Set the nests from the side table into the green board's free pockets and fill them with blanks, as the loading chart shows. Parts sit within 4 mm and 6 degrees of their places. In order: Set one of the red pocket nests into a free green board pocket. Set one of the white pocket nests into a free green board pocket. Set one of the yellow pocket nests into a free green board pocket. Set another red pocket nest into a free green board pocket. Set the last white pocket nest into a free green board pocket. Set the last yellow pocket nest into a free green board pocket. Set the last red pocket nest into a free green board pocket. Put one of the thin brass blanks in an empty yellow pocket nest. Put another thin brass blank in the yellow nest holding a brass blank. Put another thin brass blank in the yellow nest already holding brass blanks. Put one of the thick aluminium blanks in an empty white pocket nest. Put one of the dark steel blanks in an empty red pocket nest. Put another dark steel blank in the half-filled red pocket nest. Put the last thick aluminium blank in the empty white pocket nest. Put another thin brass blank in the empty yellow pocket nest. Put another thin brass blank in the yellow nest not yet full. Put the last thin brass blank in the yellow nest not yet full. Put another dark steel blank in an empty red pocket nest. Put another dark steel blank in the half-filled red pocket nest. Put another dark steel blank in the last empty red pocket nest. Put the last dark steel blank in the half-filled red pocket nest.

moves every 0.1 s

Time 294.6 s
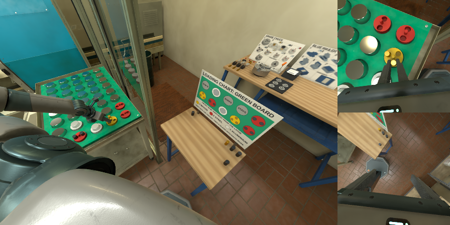C551 R608571253500600500591500458128e656528188 L385676375512593536595500469019e348549303 E525550

L500506499
L500506499
hold
hold
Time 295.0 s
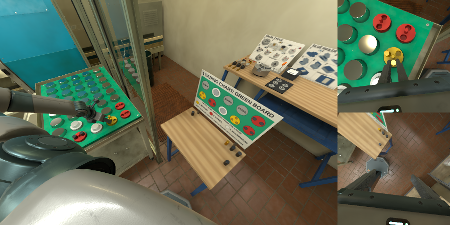C550 R608571253500600500591500458128e656528188 L385677375512593536595500469019e348550304 E525550

hold
hold
L501501499500500500515
L501500499500500500509
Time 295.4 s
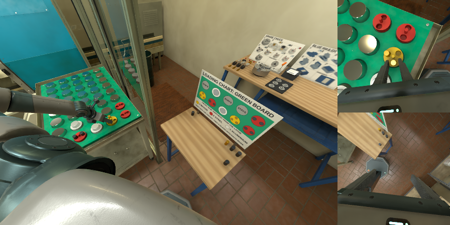C550 R608571253500600500591500458128e656528188 L385678375512593536595500469034e348550304 E525550

L500499499
L500494499
L500488498
L501478498
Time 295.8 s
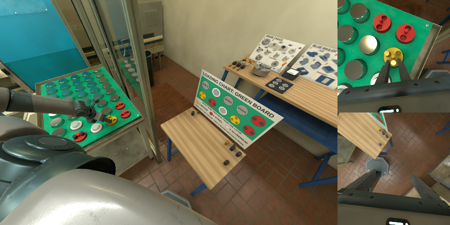C551 R608571253500600500591500458128e656528188 L385676375512593536595500469028e348550304 E525550

L503469498
L511467496
L523470492500501500500
L539478487500502500500
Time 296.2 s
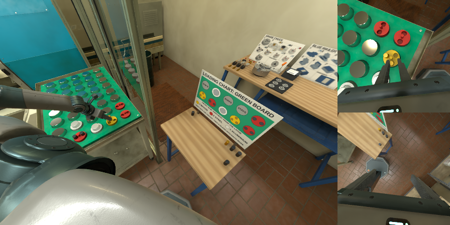C550 R608571253500600500591500458128e656528188 L389666373512593536595500468028e347544301 E525550

L553484483500504500500
L564491480500506500500
L570495479500507500504
L573497478500507499500
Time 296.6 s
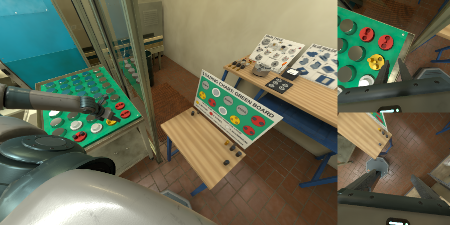C550 R608571253500600500591500458128e656528188 L409664367514593535593501463032e347547303 E525550

L573498478500507499497
L573498478500508499500
L574499478500508500500
L574499478500508500500
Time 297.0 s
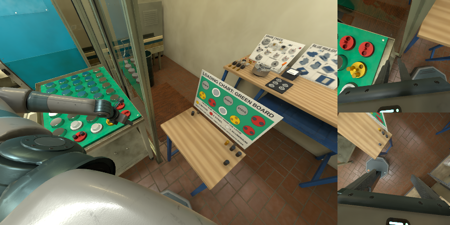C550 R608571253500600500591500458128e656528188 L433664361517593533589500455029e351558310 E525550

L575499479500508500500e529548534
L574499479500509500500
L575498481500509500500
L575498481500509500500
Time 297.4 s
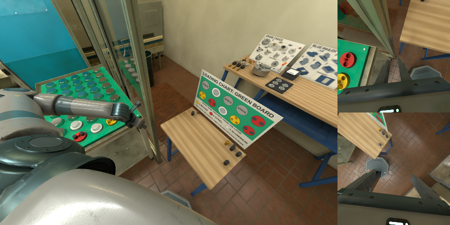C550 R608571253500600500591500458128e656528188 L457664354520593531584500447029e361574321 E525550

L575498483500509499500
L575499484500509499500e558547535
L575499485501509500500e563543535
L575499485501509500500
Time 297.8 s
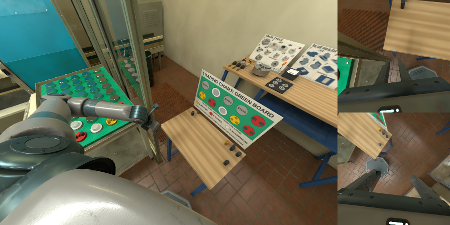C551 R608571253500600500591500458128e656528188 L481664350523593530579500438029e379590332 E525550

L576498486500509500500
L575499486500509500500
L575499486500509500500
L575499486500509500500e576523521
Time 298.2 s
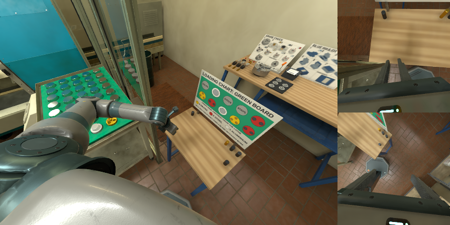C551 R607571253500600500591500458128e656528187 L505664345526593527572500431029e402602341 E525550

L575498487500509499500e576518518
L575498487500509499500e576513515
L575498487500509499500
L575498487500508500500
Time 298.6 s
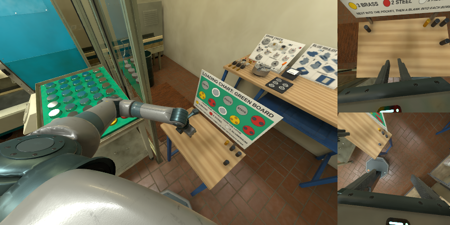C551 R607571253500600500591500458128e656528187 L530663342528593524565500424029e426607346 E525550

L575498487500508500500
L575498487501508500500
L574498487501508499500
L574498487500508499500e570497494
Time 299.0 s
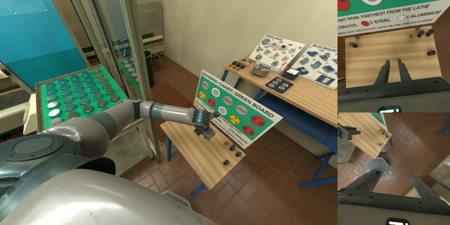C551 R607571253500600500591500458128e655528187 L551663338530593522559500419029e450609346 E525550

L573499488500508499500e569494492
L573500488500507499500e568493489
L570502489500507499500
L562505490
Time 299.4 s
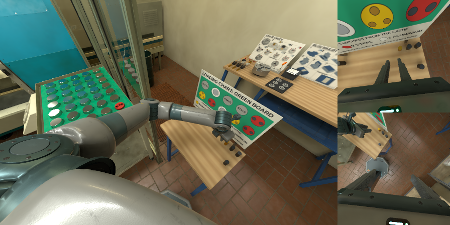C551 R607571253500600500591500458128e655528188 L578664334532593519551500414029e472607343 E525550

L550509492501504499500
L533512495
L518512497
L507509499
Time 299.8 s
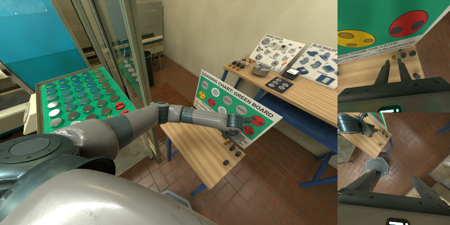C550 R607571253500600500591500458128e655528188 L589668333532593519549500413029e483607338 E525550

L501504500500500499500
L499501500
hold
hold
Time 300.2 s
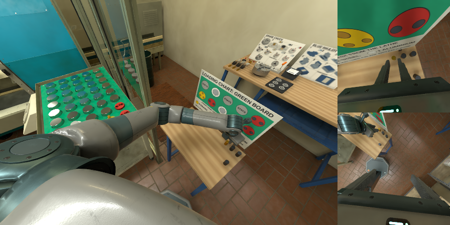C551 R607571253500600500591500458128e655528188 L590669333533593519549500413029e484608337 E525550

hold
hold
L497499500
hold
L497499500
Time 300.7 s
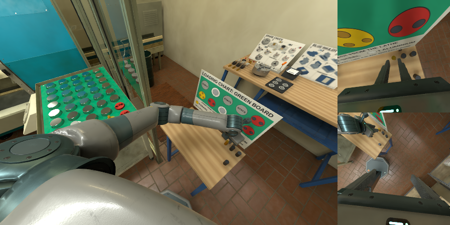C551 R607571253500600500591500458128e655528188 L589669333533593519549500413029e484608338 E525550

hold
hold
L500505500
L502511501
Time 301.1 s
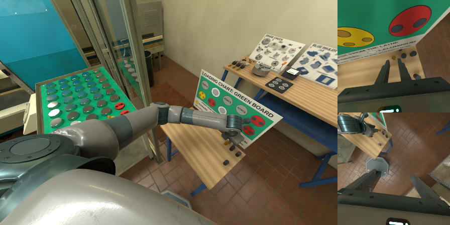C551 R607571253500600500591500458128e655528188 L589669333533593519549500413029e484608338 E525550

L505519502
L507524504
L508526504
L508524505
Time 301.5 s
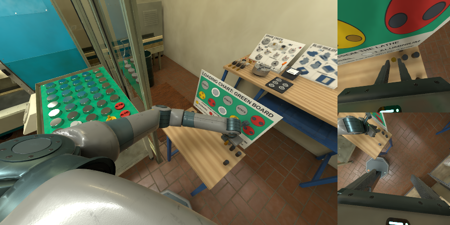C551 R607571253500600500591500458128e655528188 L591676334533593518549500413029e485611335 E525550

L507520504
L504516503e507502494
L503510501
L501506501
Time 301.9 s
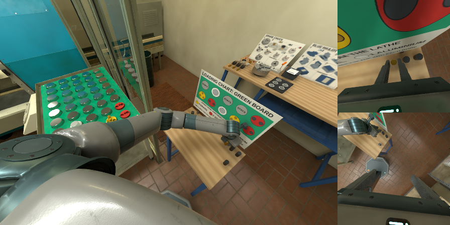C551 R607571253500600500591500458128e655528188 L594683335533593518549500413029e487612333 E525550

hold
hold
hold
L499499499500500500471
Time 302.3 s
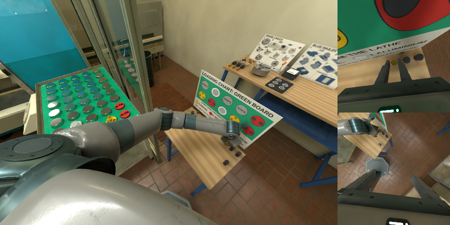C551 R607571253500600500591500458128e655528188 L594684336533593519549500413029e487612332 E525550

hold
hold
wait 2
L498494499
L497489499
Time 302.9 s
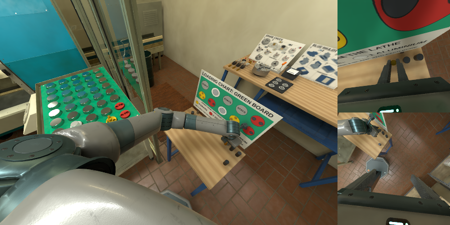C551 R607571253500600500591500458128e655528188 L594683335533593518549500413019e488612332 E525550

L497480499
L496473498
L495467497
L495466497
